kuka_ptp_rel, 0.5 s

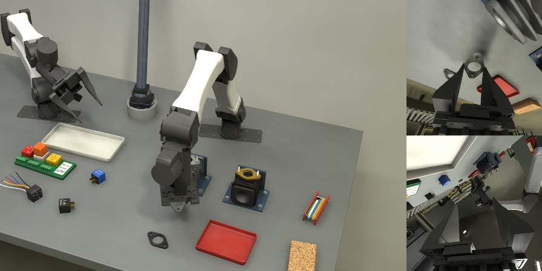R joints 40 -71 164 14 74 20, 196 -107 129, 53 80 -29, -69 60 41, 75. L joints 13 31 79 64 92 28, 438 199 53, 10 1 -100, -26 96 -1, 41. Camera 1453 393 1049, -79 -10 -61, -15 99 2

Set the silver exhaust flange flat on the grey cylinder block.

L: PTP_REL {A1 -0.40, A2 -13.09, A3 7.45, A4 7.62, A5 1.46, A6 30.81}
L: GRIP(30.8)
